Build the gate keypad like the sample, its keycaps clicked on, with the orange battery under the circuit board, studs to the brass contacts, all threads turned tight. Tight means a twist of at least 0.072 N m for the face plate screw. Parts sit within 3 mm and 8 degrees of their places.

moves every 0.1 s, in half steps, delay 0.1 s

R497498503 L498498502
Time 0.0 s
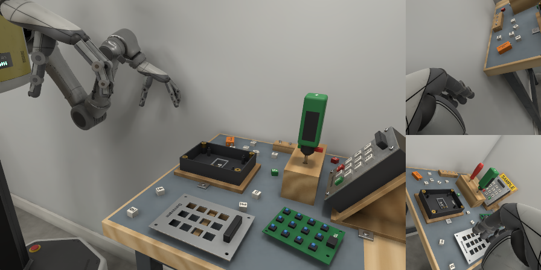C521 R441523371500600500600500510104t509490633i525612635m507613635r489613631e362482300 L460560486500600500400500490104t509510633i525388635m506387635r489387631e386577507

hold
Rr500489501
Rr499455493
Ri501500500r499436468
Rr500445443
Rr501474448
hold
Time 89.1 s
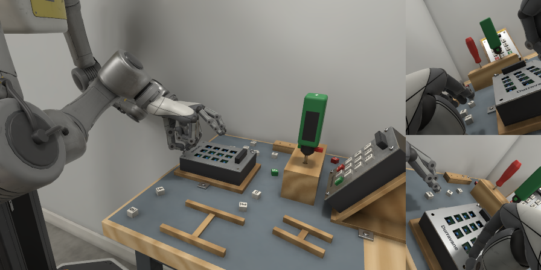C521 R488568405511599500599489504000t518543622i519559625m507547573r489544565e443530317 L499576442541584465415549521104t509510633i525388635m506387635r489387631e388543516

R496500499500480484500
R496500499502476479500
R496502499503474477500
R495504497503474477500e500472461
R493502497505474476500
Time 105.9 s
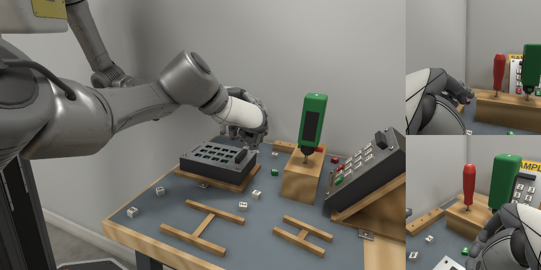C521 R524559399513583554598499478000t518543623i519561625m507547574r489544566e452513301 L527559433531570435406534493104t509510633i525388635m506387635r489387631e411544504

R478514466541522489500
R477524468538520487500
R480530474534518486500
R486536483530516487500
R490536492523514491500e414558564
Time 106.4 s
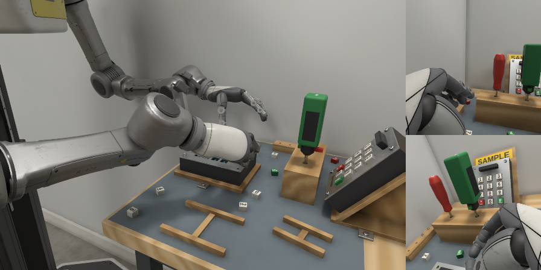C521 R520563391531559575592500462000t518543623i519561625m507547574r489544566e421526302 L527559433531570436406534493104t509510633i525388635m506387635r489387631e411544504

R493532497513510493500e442540554 L498498502
R496520501507504496500e465526538
R496508501e484514520
Re495504507
R498498500500502498500e500500502
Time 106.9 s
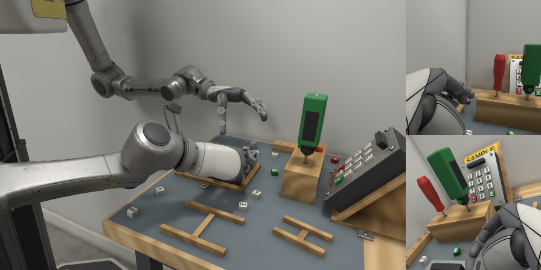C521 R520569390537550578590500457000t518543623i519561625m507547574r489544566e407535312 L527559433531570436406534493104t509510633i525388635m506387635r489387631e411544504

Re502500502
hold
hold
L497496495509502496500
L497494488521504493500
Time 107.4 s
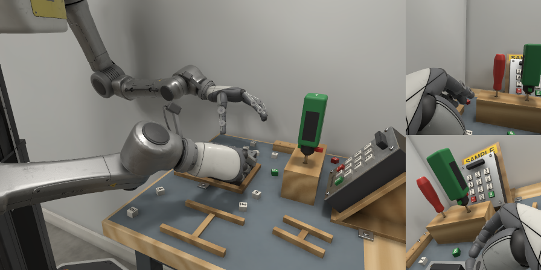C521 R520569390538550578590500456000t518543623i519561625m507547574r489544566e407535313 L527559433531570436406534493104t509510633i525388635m506387635r489387631e411544504

L496492482530504489500
L496490480536504486500
L495490479537506484500
L495492479537506484500
L495494479537506482500
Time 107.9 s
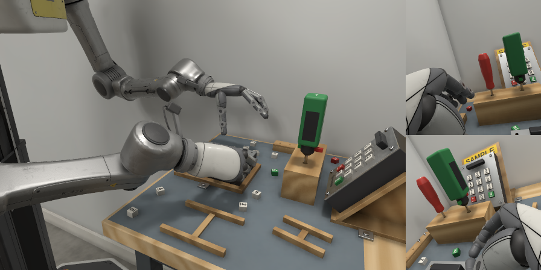C521 R520569390538550578590500456000t518543623i519561625m507547574r489544566e407535313 L527558429538583458411545509104t509510633i525388635m506387635r489387631e414544501

L495494477536506478500
L493494479536506476500
L493494479536506476500e503502485
L493494479533506474500e500502484
L494496481533506472500e493506479
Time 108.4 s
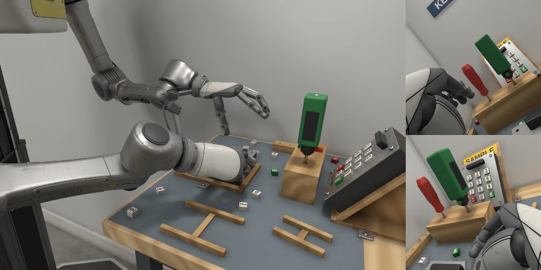C521 R520569390538550578590500456000t518543623i519561625m507547574r489544566e407535313 L527557423554583485423556531104t509510633i525388635m506387635r489387631e415545495

L494498481530506471500e489506476
L494498481528506471500
L494498481528506469500e488504482
L494500483526506470500e502500502
L495500485521506473500e508498508
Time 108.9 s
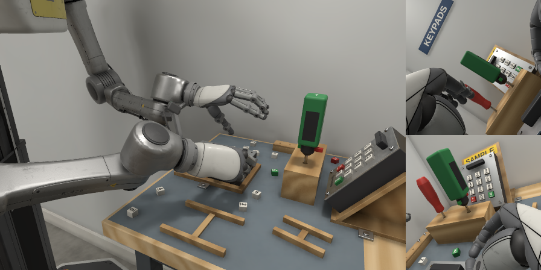C521 R520569390538550578590500456000t518543623i519561625m507547574r489544566e407535313 L527556419575566504442563552104t509510633i525388635m506387635r489387631e412546490

L496498491516506478500e505498505
L497498497508504488500
hold
hold
L498498500500500500500
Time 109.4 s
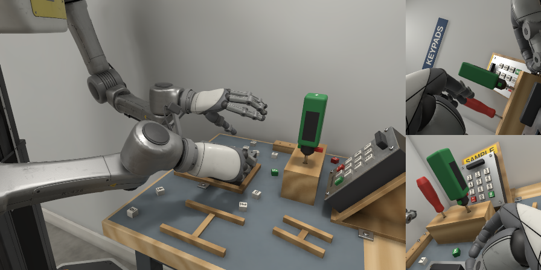C521 R520569390538550578590500456000t518543623i519561625m507547574r489544566e407535313 L527555417583556507452564560104t509510633i525388635m506387635r489387631e412546491

hold
R498500502
R499502504
R499504504
hold
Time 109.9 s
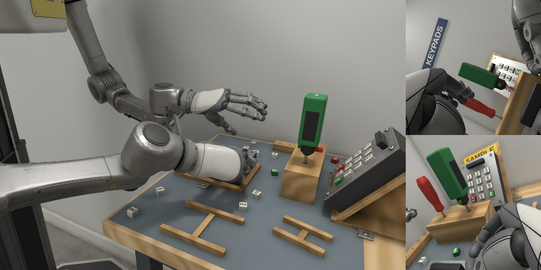C521 R520569390538550578590500456000t518543623i519561625m507547574r489544566e407536313 L527555417583556507452564560104t509510633i525388635m506387635r489387631e412546490

hold
hold
R496500501
R496502501
R496502501
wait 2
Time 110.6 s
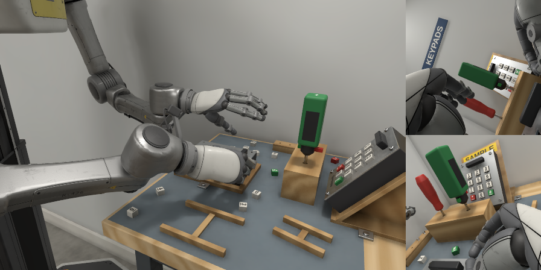C521 R520570390538550578590500456000t518543623i519561625m507547574r489544566e406536314 L527555417583556507452564560104t509510633i525388635m506387635r489387631e412546490

hold
R498500502
R498500500
hold
R496496499
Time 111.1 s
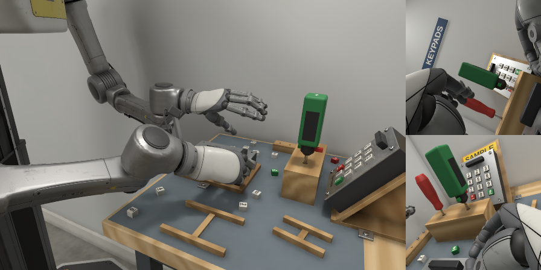C521 R520571390538550578590500456000t518543623i519561625m507547574r489544566e406536314 L527555417583556507452564560104t509510633i525388635m506387635r489387631e412546490

R495496497
hold
R498496498
R497496497
R495498497
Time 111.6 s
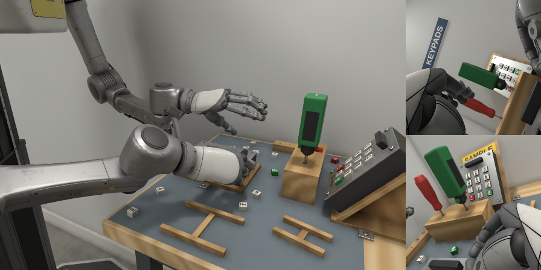C521 R519570389538550578590500456000t518543623i519561625m507547574r489544566e406536314 L527555417583556507452564560104t509510633i525388635m506387635r489387631e412546490

R495500497
hold
hold
hold
L501500496497504505500
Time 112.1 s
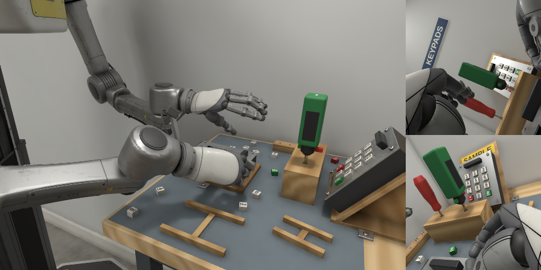C521 R519570389538550578590500456000t518543623i519561625m507547574r489544566e405536313 L527555417583556507452564560104t509510633i525388635m506387635r489387631e412546490

L507502484492508510500
L512502473489512517500
L515504464487516523500
L514504462485518526500
L513506466487518523500
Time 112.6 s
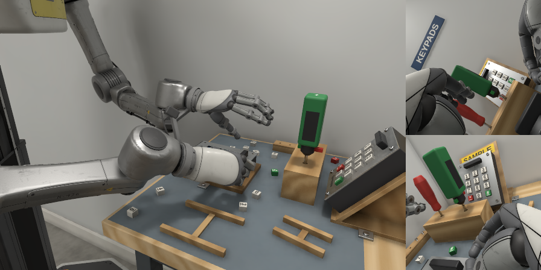C521 R519570389538550578590500456000t518543623i519561625m507547574r489544566e405536313 L529557410576565496449562560104t509510633i525388635m506387635r489387631e418544490

L509508475490514519500
L505510485494508511500
L500508492497504505500
R497498503 L497508497
L498508500
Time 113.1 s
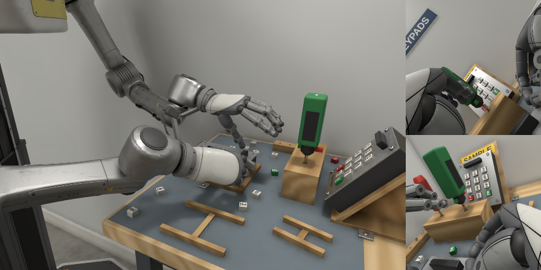C521 R519571389538550578590500456000t518543623i519561625m507547574r489544566e405536313 L532560403564575483447560560104t509510633i525388635m506387635r489387631e428540492

R499500504 L498508502
hold
hold
hold
Lt500502499
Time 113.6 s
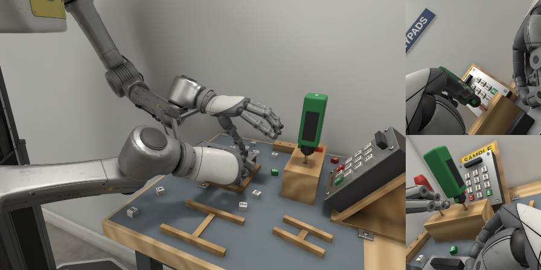C521 R519571389538550578590500456000t518543623i519561625m507547574r489544566e405536314 L531561403564575483447559561104t509509633i525388635m506387635r489387631e429540492

hold
R498496500 Lt500503499
R498492500
R491492506500500502500
R479494517503500505500
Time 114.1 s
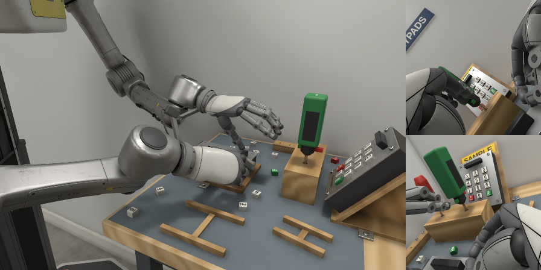C521 R519570389538550578590500456000t518543623i519561625m507547574r489544566e405535313 L531561403564575484447558561104t509509633i525388635m506387635r489387631e429540492

R469496525504500507500 Lt500503499
R462496533503500505500
R461498537 Lt500503499
R464498539e483510516 Lt500504499
R473502535e489508515
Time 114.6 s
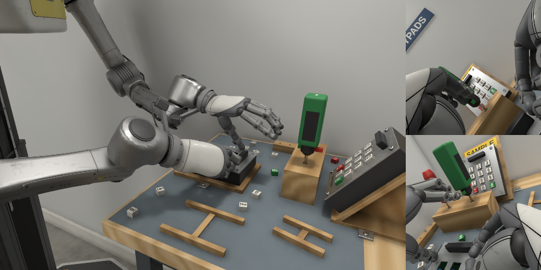C521 R511569396536550579590505456000t518543623i519561625m507547574r489544566e401536315 L531561403564575484447558561104t509509633i525388635m506387635r489387631e429540493

R482508520e489508515 Lt500504498
R490510510500498502500e492506512
R495508505e497504507
R498504500e498500502
R499500496e500498498 Lt500501500
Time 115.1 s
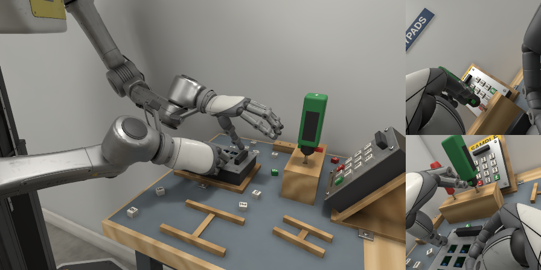C521 R507571401535550579590505457000t518543623i519561625m507547574r489544566e399538318 L531561403564575484447558561104t509510632i525388635m506387635r489387631e429540493

R497498497e499498496 Lt500500501
R497496497e499498496 Lt500499501
R497496495e497498497 Lt500498500
R497496495e499496494 Lt500497500
R495496497e499496494 L500504502
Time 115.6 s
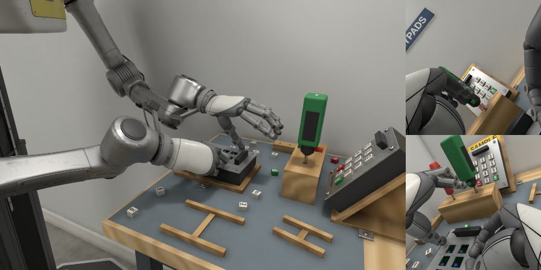C521 R506571400535550579590505457000t518543623i519561625m507547574r489544566e398538317 L531561403564575484447558561104t509509633i525388635m506387635r489387631e429540493

R495496497e497498497 Lt500497501
R495498495e497498497
Rt500503499m500501499e499498496
R498496498
R498494500 L500500502
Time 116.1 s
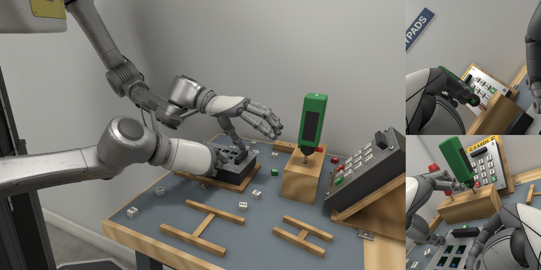C521 R505571398535550579590505457000t519545622i520558623m507547574r489544566e397537316 L531561403564575484447558561102t509506634i525388635m506387635r489387631e429540492

R504490499
R511486493
R519486485 L498500502t500501500
R530492477 L497500507
R535498474e533490482 L498500509
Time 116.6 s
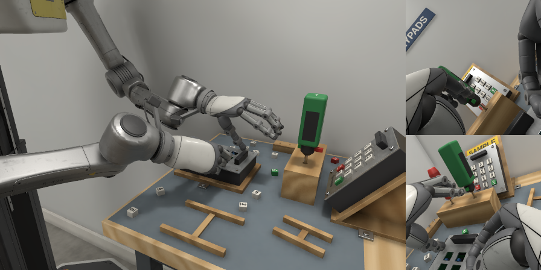C521 R508568396535550579590505457000t519545622i520558623m507548573r489544566e400536313 L531561403564575483447559561102t509505634i525388635m506387635r489387631e428540492

R535498474e533490482 L498500509t500501499
R534498476e530492485 L496500509
R528498479e526494488 L496500511
R521498485e519494492
Re510498498 L497498505
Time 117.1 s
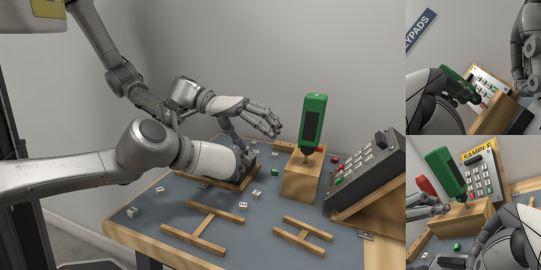C521 R518568390535550580590506457000t519545622i520558623m507548573r489544566e408533309 L531561405564575483447559560100t510504633i525388635m506387635r489387631e427541493

hold
hold
hold
hold
hold
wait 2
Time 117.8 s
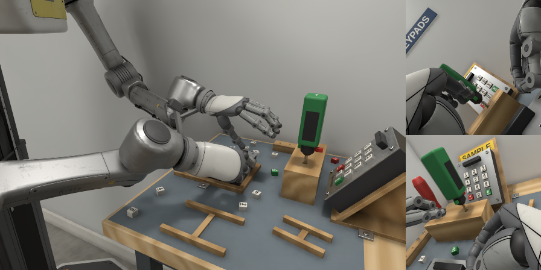C521 R519568389535550579590506457000t519545622i520558623m507548573r489544566e409533309 L531561406564575483447560560100t510504633i525388635m506387635r489387631e427541494

hold
hold
hold
hold
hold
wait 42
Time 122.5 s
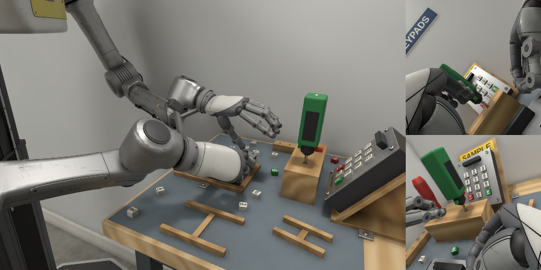C521 R519568389535550579590506457000t519545622i520558623m507548573r489544566e409533309 L531561406564575483447559560101t510504633i525388635m506387635r489387631e427541494

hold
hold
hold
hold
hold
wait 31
